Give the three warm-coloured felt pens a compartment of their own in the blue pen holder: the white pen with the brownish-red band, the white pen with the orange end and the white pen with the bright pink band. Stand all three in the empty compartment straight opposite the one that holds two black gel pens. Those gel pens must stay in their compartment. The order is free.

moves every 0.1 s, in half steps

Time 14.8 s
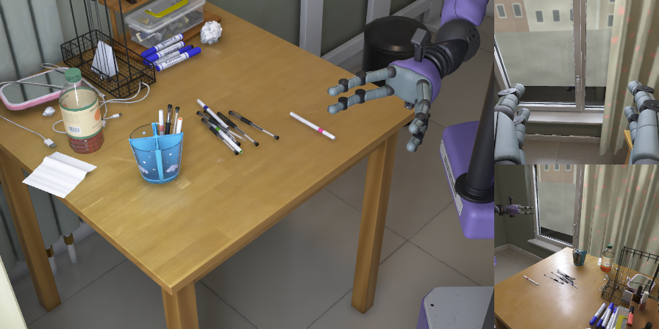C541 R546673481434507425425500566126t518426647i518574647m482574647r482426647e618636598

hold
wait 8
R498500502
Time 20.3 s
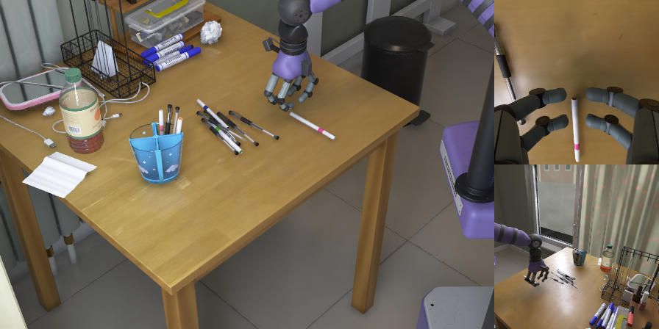C541 R520754603498600502572500569021t518482631i518518631m482518630r482482631e599665618

R496522500500498500500
R494532499
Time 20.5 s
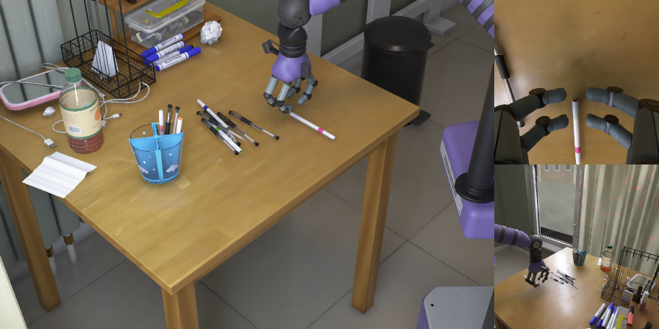C541 R520757602498600502572500570021t518482631i518518631m482518630r482482631e598666618

R496532500
R498526500
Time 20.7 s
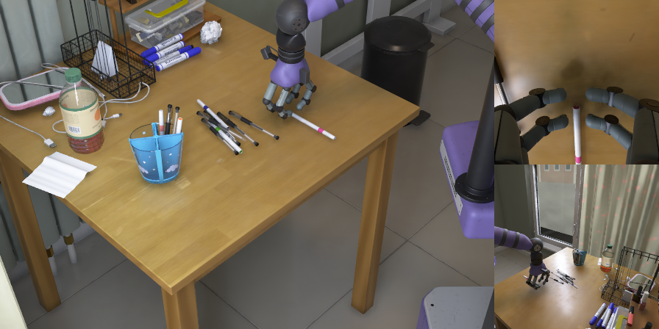C541 R519760602498600502572500570021t518482631i518518631m482518630r482482631e596668618

R500520500
R500514500
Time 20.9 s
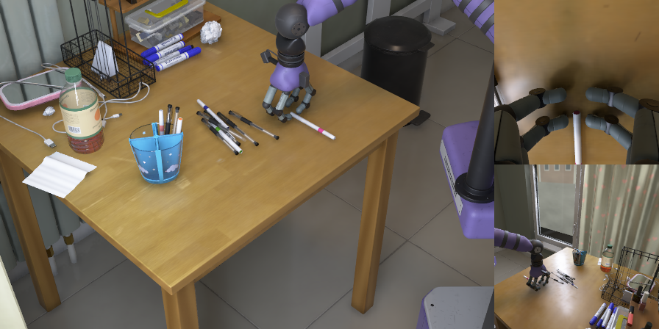C541 R519763602498600502572500570021t518482631i518518631m482518630r482482630e596669619

hold
Rr500499501
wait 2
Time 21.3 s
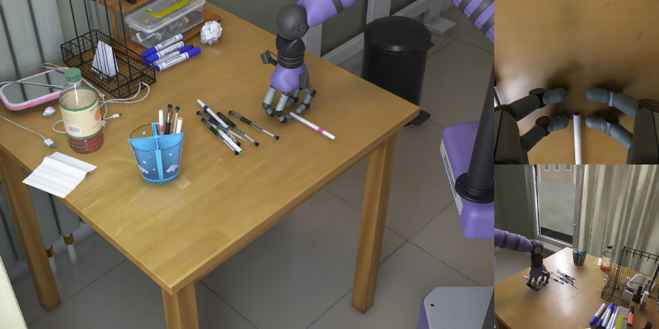C541 R519763602498600501572500570021t518482631i518518630m482518630r482482630e596669619

Rt500505500i500495500m500496501r500504501
hold
